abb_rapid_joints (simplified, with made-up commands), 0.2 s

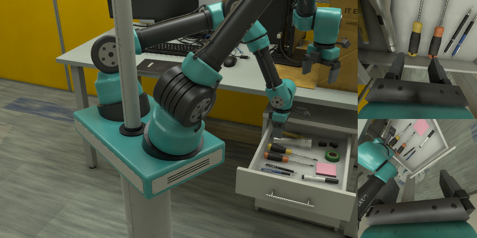R joints -7 34 112 -31 41 32, 589 -234 433, 0 0 -100, 0 -100 0, 94. L joints -21 80 88 -44 27 1, 624 -66 109, -1 0 -100, -89 -45 1, 56. Camera -557 -971 990, 51 70 -49, 80 -60 -2
T_ROB_R: MoveAbsJ [-7.3,33.6,112.1,-31.0,41.3,32.1], v10, fine, tool0;
T_ROB_R: g_MoveTo 94.0;
T_ROB_L: MoveAbsJ [-21.5,80.0,88.2,-43.9,27.1,0.6], v10, fine, tool0;
T_ROB_L: g_MoveTo 56.0;

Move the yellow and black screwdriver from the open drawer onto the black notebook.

T_ROB_R: MoveAbsJ [-7.3,33.6,112.0,-31.0,41.3,32.1], v10, fine, tool0;
T_ROB_L: MoveAbsJ [-21.4,81.6,86.6,-45.4,26.8,0.7], v80, fine, tool0;
